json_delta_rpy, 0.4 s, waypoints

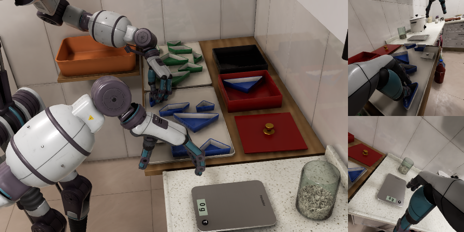R 597 -122 204, 0 0 -100, 97 26 0, 119, tips 21 -14 152, 30 130 154, 6 130 155. L 323 404 30, -3 -37 -93, -94 32 -10, 1, tips 22 -46 153, 34 -68 155, 9 -67 155. Base. Camera 899 -774 864, -32 75 -58, 93 36 -6

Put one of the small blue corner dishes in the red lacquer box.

{"right": {"position": {"x": 0.3, "y": 0.0, "z": 0.2}, "thumb": {"thumb_x": 0.0, "thumb_y": 0.1, "thumb_z": 0.0}, "index": {"index_x": 0.0, "index_y": -0.1, "index_z": 0.0}}, "left": {"position": {"x": -0.1, "y": 0.2, "z": 4.0}, "grip": 0.00, "thumb": {"thumb_x": 1.1, "thumb_y": -11.4, "thumb_z": -3.9}, "index": {"index_x": -1.5, "index_y": 7.8, "index_z": -2.8}, "middle": {"middle_x": -0.9, "middle_y": 5.4, "middle_z": -3.3}}, "base": {"forward": -0.1, "left": 0.2, "turn_left": 0.0}}
